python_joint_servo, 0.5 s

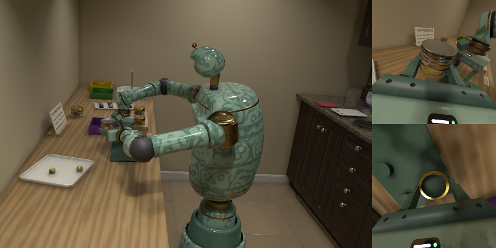R joints 94 59 -92 107 116 -92 -1, 485 -269 897, 3 14 -99, 97 -24 0, 71. L joints 91 19 -104 104 -12 -38 -64, 541 -127 997, 57 -81 -12, -82 -58 1, 62. Torso joints 277. Base. Camera 399 1474 1596, -13 -94 -32, -99 10 10
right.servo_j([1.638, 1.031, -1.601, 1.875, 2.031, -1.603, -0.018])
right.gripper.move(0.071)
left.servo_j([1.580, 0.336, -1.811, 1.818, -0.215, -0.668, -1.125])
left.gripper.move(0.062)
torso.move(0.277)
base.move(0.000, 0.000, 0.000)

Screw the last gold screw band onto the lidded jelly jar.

right.servo_j([1.850, 0.995, -1.553, 1.849, 2.330, -1.868, -0.017])
right.gripper.move(0.061)
left.servo_j([1.579, 0.337, -1.810, 1.818, -0.216, -0.668, -1.125])
left.gripper.move(0.052)
base.move(0.000, 0.000, -0.001)
